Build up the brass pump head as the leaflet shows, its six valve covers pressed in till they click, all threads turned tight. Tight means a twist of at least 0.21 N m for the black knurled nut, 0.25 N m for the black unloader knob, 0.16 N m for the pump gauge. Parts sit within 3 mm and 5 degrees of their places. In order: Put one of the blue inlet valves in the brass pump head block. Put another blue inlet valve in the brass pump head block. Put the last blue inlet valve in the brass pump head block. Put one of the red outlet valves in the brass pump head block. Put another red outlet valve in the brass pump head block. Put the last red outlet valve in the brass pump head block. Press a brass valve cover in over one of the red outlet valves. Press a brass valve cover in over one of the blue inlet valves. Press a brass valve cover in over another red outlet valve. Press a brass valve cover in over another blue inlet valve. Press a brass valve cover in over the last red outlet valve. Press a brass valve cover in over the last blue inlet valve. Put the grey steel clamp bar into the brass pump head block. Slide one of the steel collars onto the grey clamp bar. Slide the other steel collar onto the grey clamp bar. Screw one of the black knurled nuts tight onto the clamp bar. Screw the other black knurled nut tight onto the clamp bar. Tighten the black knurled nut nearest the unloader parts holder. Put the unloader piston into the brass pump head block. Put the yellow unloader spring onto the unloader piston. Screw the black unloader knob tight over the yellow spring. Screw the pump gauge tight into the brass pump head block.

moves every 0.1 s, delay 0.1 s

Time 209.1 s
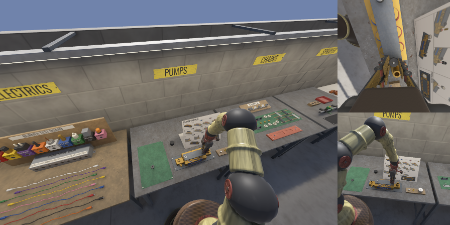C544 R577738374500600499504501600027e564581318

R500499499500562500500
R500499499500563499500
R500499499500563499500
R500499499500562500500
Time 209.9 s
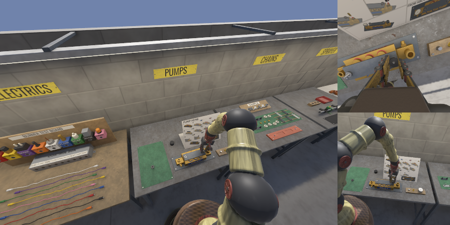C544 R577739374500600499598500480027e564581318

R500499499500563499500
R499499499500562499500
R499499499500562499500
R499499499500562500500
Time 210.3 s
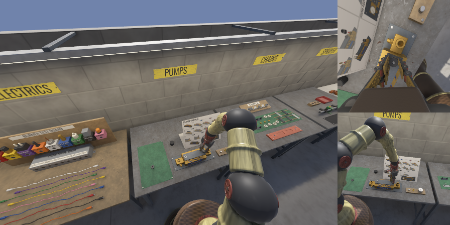C544 R577739374500600499547500412027e564581319

R499499499500563500500
R499499499500563500500
R499499499500562499500
R499499499500562499500
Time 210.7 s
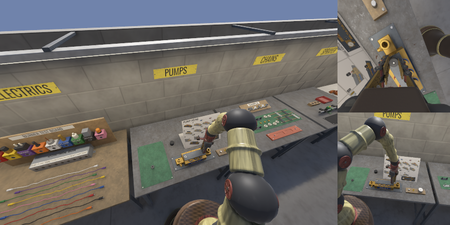C544 R577739374500600500462499408027e564581319

R499499499500562500500
R499499499500563500500
R499499499500559500510
R499499499500538500500
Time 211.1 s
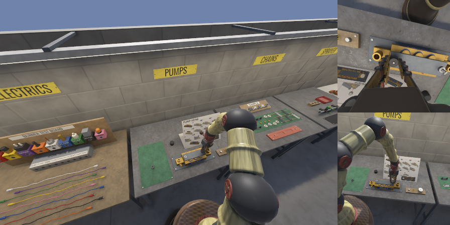C544 R577739374500600499405500469027e564581319

R499499499500516500500
hold
hold
R500498499
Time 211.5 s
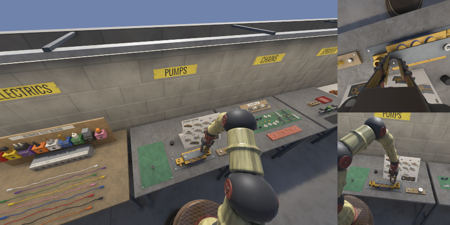C544 R577739374500600499400500493033e564581319

hold
hold
hold
R500491499
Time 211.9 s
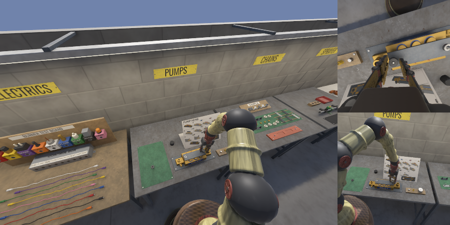C544 R577739374500600499400500493037e564581318

R500481499501499500505
R497465499501496500500
R491457496500491500500
R474463493500480500500
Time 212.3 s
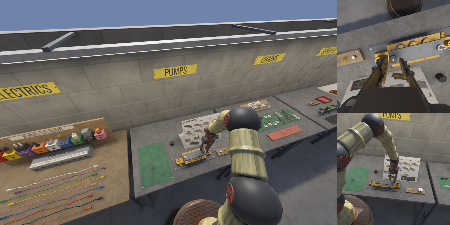C544 R576727373500600500401500487037e562573312

R458479489499471500500
R448496486499466500500
R446505487499465500500
R446511486500464500500
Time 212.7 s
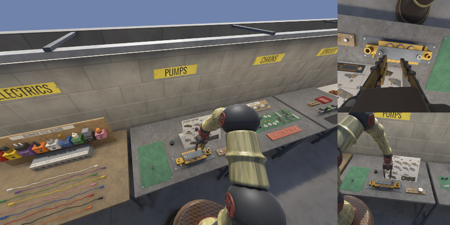C544 R557723370501600500416500446042e552568309

R447511486500464500500
R448511485500465501500
R448511485499465501500
R448512485499465501500
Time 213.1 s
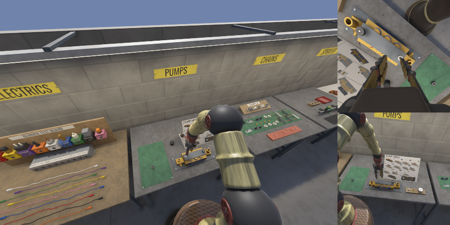C544 R536728364501600500452500412042e540570309

R447512486500465501500
R447512486500465501500
R448511486500465501500
R448511486500465501500
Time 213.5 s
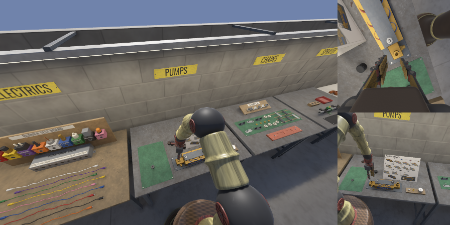C544 R515733359502600500500500400042e527573309

R448511486500465502500
R448511486499465501500
R447511487500465501500
R447511487500464501500
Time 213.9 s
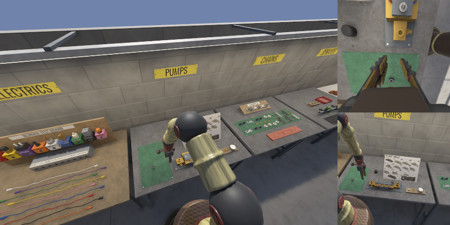C544 R494738355501600500547499412042e514577309

R448512485500464501500
R448512486499465501500
R450513486499466501500
R458518489500470502500
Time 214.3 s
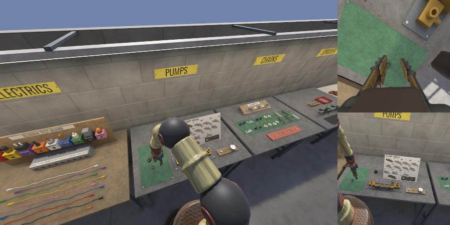C544 R473744350502600500584499445042e501583307

R469522492500476502500
R484521495500487501500
R495515498500495501500
R501507499
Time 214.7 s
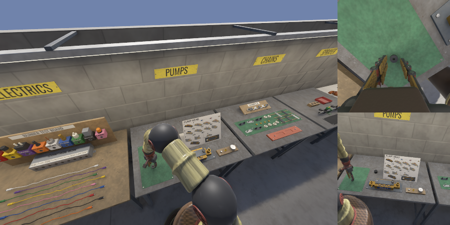C544 R465752347501600500594499465042e495590308

hold
hold
hold
hold
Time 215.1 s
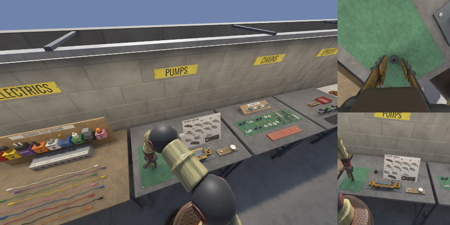C544 R464753348500600500594500465042e494591308

R501504499
R502509499
R502512498
R501511499
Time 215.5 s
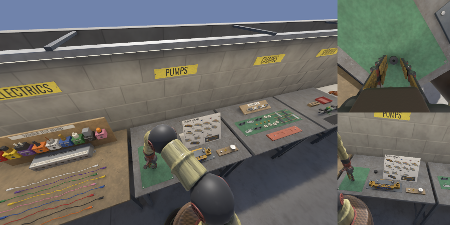C544 R465756348500600500594500465042e493593309

R501508499
R501505499
hold
hold
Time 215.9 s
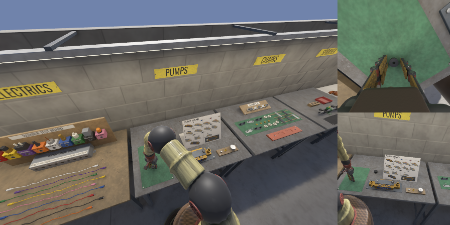C544 R465759347500600500594500465042e493596310

R501498499500500500460
R501499499500500500460
R501499499500500500460
hold
hold
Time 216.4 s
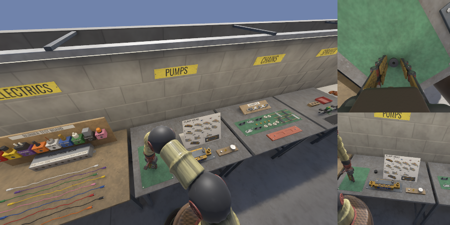C544 R465760348500600500594500465041e493596310

R501498499500500500461
hold
hold
hold
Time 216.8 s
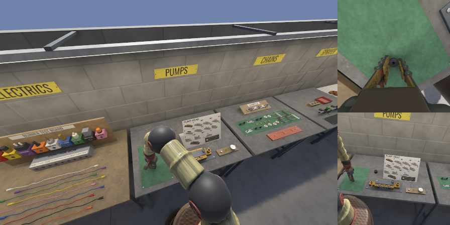C544 R465760348500600499594499465028e493596310

hold
hold
hold
hold
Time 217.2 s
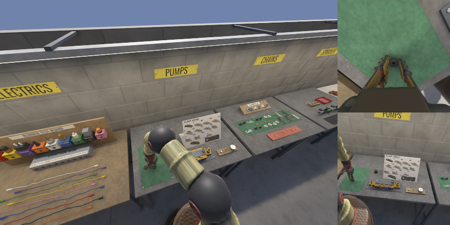C544 R465760348500600500594499465027e493596310

hold
hold
R501497498
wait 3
R508495501500493500500
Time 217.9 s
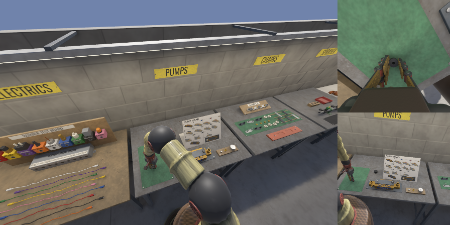C544 R465759347500600500594499465027e493596310

R516492503501485500500
R528485505500472501500
R538480506500461500500
R543477508500454500500
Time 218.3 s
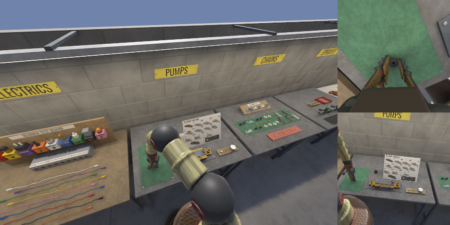C544 R473756349500600500600500492027e500590311

R545478508500452499500
R545478508500451499500
R545478508500451499500
R545477508500450499500
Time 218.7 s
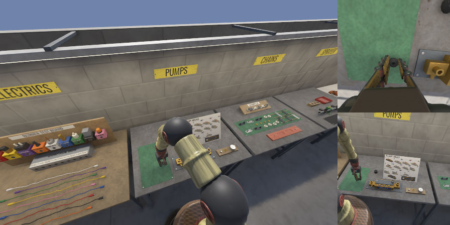C544 R490747352499600500583501556027e512582312

R546477509500451499500
R546477508500451499500
R546478508500451499500
R546477509501451499500
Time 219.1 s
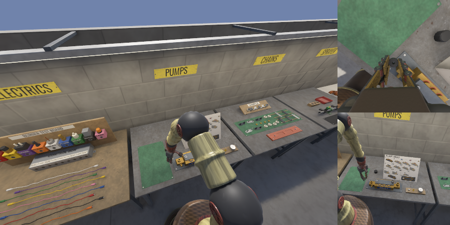C544 R508739356499600500529501596027e524575310

R546477508500451499500
R546478508500450499500
R545480509500452499500
R540490507500459499500
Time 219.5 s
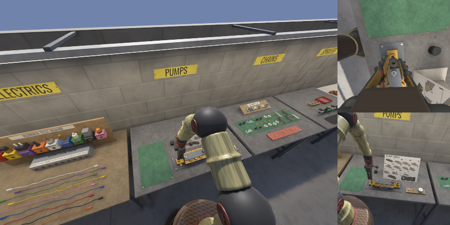C544 R525730359499600500461500592027e536569308

R532500506500468499500
R519509503500481499500
R507510501
R501507498
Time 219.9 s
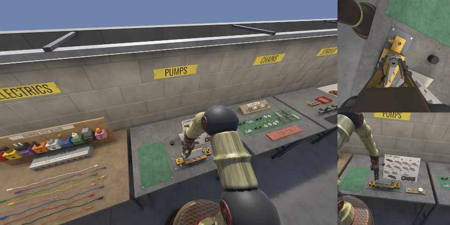C544 R536731362500600499430500571027e540571311

hold
hold
hold
hold
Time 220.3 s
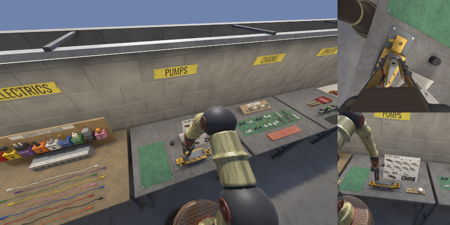C544 R536733361500600500430500571027e540572311

R501499500
R501500500
R501501500
R501503499
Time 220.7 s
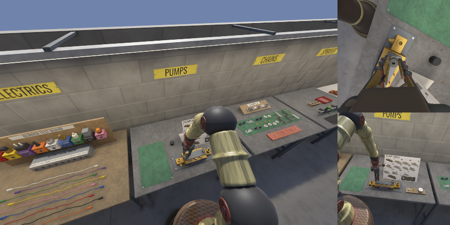C544 R536733362500600499430501571027e540572311

R501503499
R501503499
R501503499
R501504498
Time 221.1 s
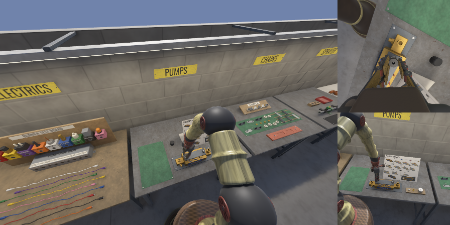C544 R536735362500600499430501571027e540573312

R501504498
R501504499
R501502499
hold
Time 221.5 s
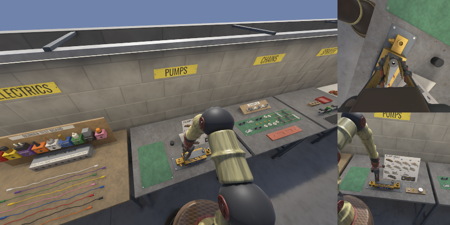C544 R536737361500600499430501571027e540575314

hold
R501499499
hold
hold
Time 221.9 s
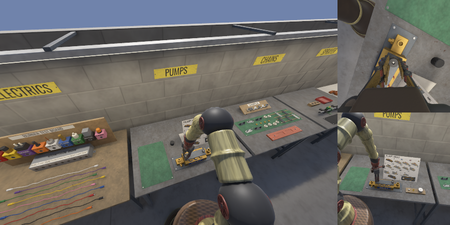C544 R536738362500600500430500571027e540575314

R502500499500524500500
R502500499500547500500
R502500499500560500500
R502500499500561500500
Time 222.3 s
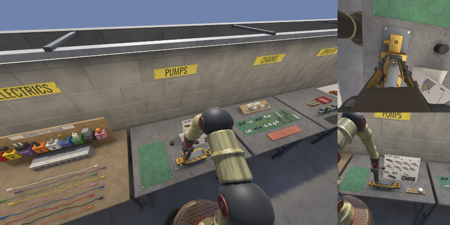C544 R536738362500600499474501596027e540575314

R502500498500561500500
R502500498500561500500
R502500498500561500500
R502500497500562500500
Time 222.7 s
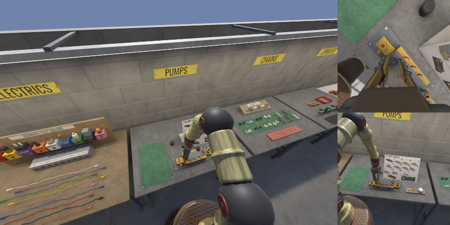C544 R536738362500600499555501584027e540575314

R502500497500562500500
R502500497500561500500
R502500497500561500500
R501500497500561500500
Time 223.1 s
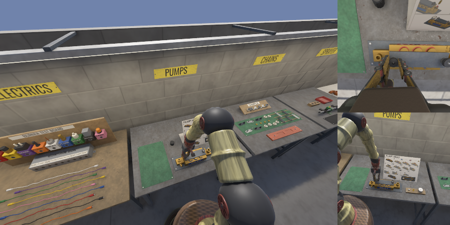C544 R537738362500600500599501514027e541575314

R501500497500561500500
R501500497500561500500
R500500497500561500500
R500500497499561500500
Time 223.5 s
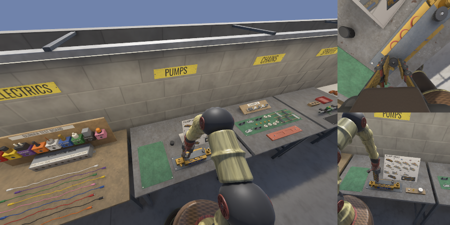C544 R536738361500600500576500435027e540575314

R500500497499561500500
R500500497500562500500
R500500498500562500500
R500500498499561500500
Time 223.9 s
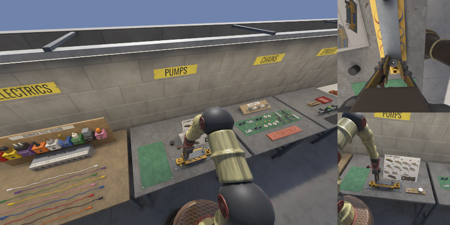C544 R536738361500600500500500400027e540575314

R500500498500561500500
R500500499500561500500
R500500499500561500500
R500500499500558500510
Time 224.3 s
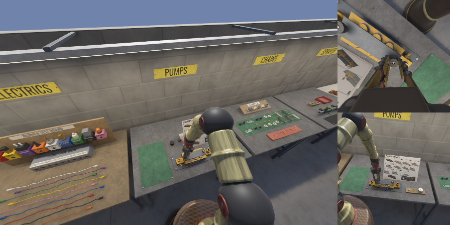C544 R536738361500600500425500433027e540575314

R500500499500538500500
R500500499500516500500
hold
hold
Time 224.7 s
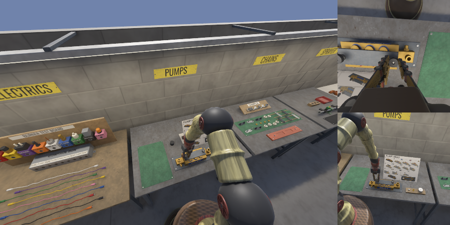C544 R536738361500600500408500462033e540575314

hold
hold
hold
R501498499500476500500
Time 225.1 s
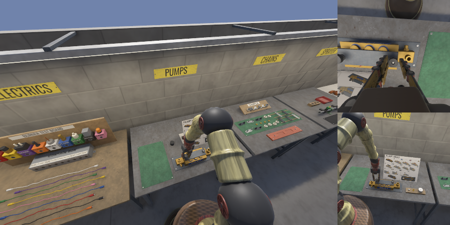C544 R536738361500600500408500462037e540575314

R501498499500452500500
R501498499500439501500
R501498499500439501500
R501498499500439500500
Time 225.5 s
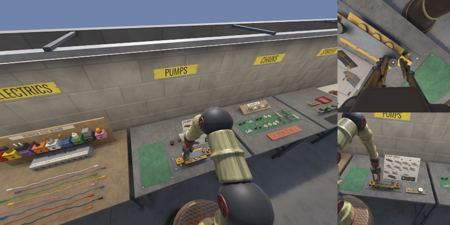C544 R536738361500600500458499409037e540575314

R501498499500438500500
R501498499500438500500
R501498499500439500500
R501498499500439500500
